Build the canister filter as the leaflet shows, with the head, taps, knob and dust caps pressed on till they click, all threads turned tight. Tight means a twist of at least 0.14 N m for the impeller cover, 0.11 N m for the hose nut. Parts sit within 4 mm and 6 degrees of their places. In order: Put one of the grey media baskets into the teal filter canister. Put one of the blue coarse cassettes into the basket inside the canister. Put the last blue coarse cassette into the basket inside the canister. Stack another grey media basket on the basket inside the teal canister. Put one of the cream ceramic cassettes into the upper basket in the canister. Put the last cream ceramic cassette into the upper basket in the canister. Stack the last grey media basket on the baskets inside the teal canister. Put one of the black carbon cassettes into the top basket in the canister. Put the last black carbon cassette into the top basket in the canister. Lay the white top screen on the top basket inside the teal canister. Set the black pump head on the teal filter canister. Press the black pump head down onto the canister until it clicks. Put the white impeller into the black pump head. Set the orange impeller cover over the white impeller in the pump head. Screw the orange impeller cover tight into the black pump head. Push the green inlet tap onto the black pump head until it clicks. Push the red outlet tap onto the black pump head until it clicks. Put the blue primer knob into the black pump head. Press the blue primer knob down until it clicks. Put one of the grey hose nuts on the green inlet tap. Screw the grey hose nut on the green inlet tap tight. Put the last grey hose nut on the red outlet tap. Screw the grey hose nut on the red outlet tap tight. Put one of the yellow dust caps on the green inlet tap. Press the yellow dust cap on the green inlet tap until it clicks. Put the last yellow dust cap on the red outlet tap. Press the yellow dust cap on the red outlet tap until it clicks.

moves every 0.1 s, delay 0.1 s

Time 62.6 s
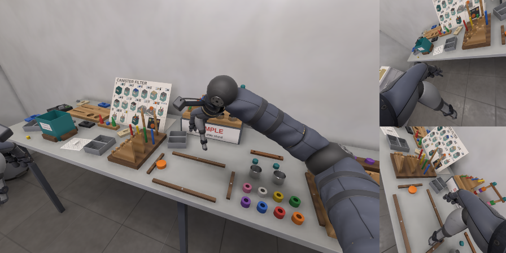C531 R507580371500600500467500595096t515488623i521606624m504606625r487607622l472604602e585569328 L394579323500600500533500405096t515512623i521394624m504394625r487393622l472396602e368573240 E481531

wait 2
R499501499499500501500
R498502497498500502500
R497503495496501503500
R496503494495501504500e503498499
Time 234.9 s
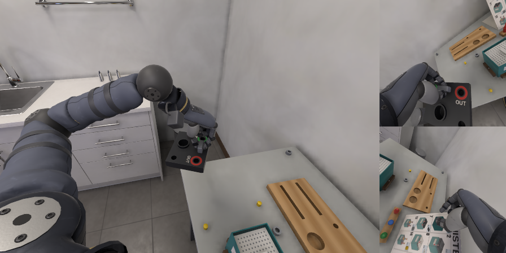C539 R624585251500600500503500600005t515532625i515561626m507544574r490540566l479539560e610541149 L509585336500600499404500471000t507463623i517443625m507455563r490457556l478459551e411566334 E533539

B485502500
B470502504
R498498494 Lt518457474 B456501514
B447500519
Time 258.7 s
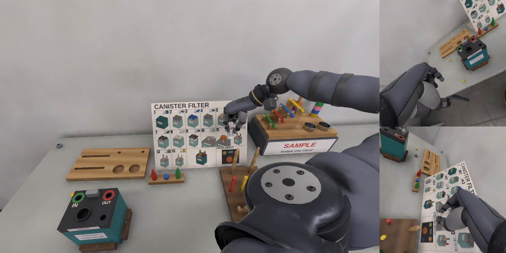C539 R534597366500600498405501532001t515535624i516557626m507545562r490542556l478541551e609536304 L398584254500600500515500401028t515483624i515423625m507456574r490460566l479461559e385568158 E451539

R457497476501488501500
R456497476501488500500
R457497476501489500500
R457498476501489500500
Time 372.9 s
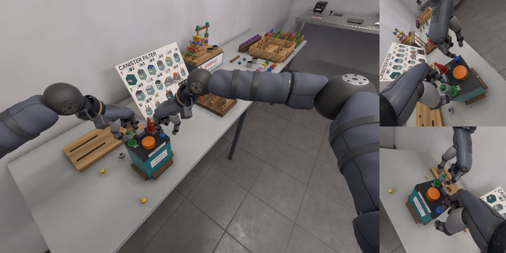C546 R481608352500600499402500518017t515524624i515570625m507543574r490540566l478539560e579551322 L448605346499600499455499411018t515477624i516430626m506456571r490458561l478460555e376572275 E494546

L500500501501448500500m500500502r500500502
L500500501500447500500m500500502r500500502l500500502
L500500501500455500500
L500500501500467501500r500500501l501500502
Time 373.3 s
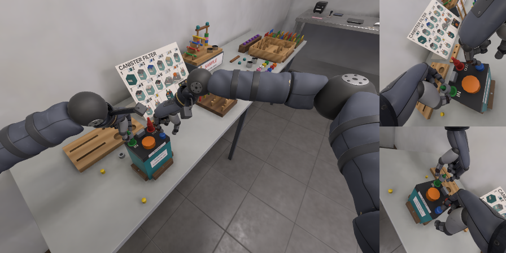C546 R481608352500600500402500518017t515524624i515570625m507543574r490540566l478539560e579551322 L448605346501600500528500404019t515477624i515429626m507457574r490458564l478461557e386575286 E494546

L500500500499480501500r500501501
hold
L499500499r500501501l500500501
Lr500501501
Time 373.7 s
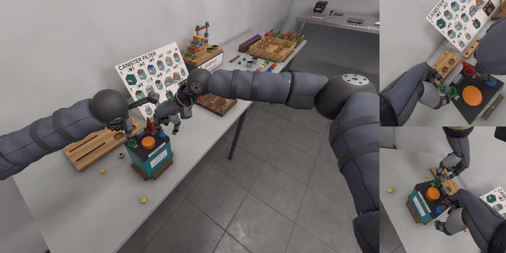C546 R481608352500600499402500518017t515524624i515570625m507543574r490540566l478539560e579551322 L448605346500600500551500414019t515477624i515429626m507457574r490459565l479461559e390576290 E494546

Lt500498500i500503500
Lt500495500i500506500
Li500506500
Lt500495500i500506500
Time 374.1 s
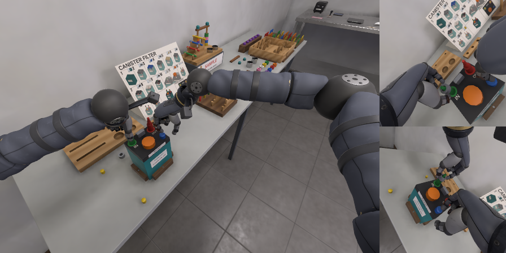C546 R481608351500600499402500518017t515524624i515570625m507543574r490540566l478539560e579551322 L448605346500600500551500414014t515474624i515433626m507457574r490460566l478461559e390576289 E494546

Lt500501500i501506500
Lt500498499i500504499
Lt500493498i501508497m500500499r500500499l501500499
Lt501487497i502511496m500500497r500500497l501500497
Lt501486496i502512496
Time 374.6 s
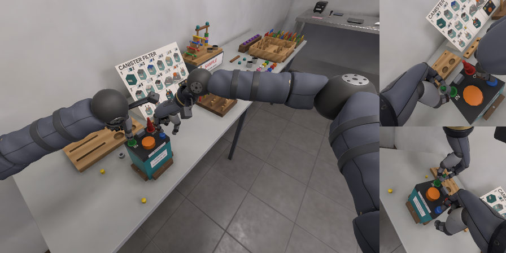C546 R481608351500600499402500518017t515524624i515570625m507543574r490540566l478539560e579551322 L448605346500600500551500414011t515473624i515436625m507456574r490460565l479461559e390576289 E494546

L500500499500507500500t501487497m500500497r500500497
L499500499500517500500m500500497r500500497l501500498
L499500499500531500500m500500497l501499498
L499500499500543500500m500500497r500500497l500499498
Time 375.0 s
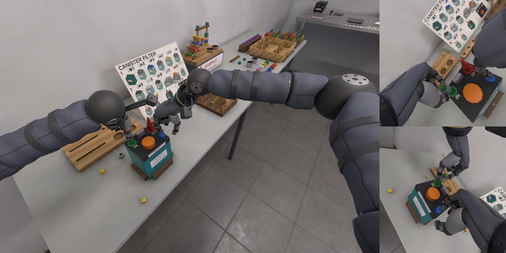C546 R481608351500600499402500518017t515524624i515570625m507543574r490540566l478539560e579551322 L448605346500600499534500406010t515472624i515436625m507456570r490460562l479460556e385576284 E494546

L499500499500549500500m500500497r500499497l500500498
L500500499500551499500e478490474
L500500500500550499500i502513496m500500497r500499497l500499498
L499500500500548499500
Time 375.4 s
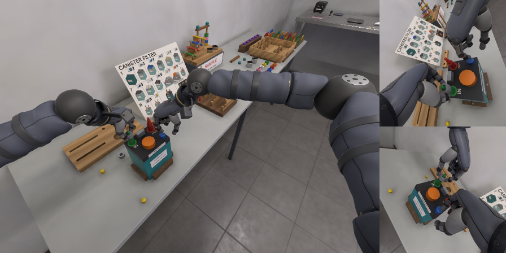C546 R481608352500600499402500518017t515524624i515570625m507543574r490540566l478539560e579551322 L448605346499600499463499407010t516471624i515436625m507456567r490459559l479460553e376572274 E494546

L499500500500547499500t500489497m500500497r500499498l500499498
L500500500500547499500
L500500500500548500500
L499500500500549500500m500499499r499498499l500499499
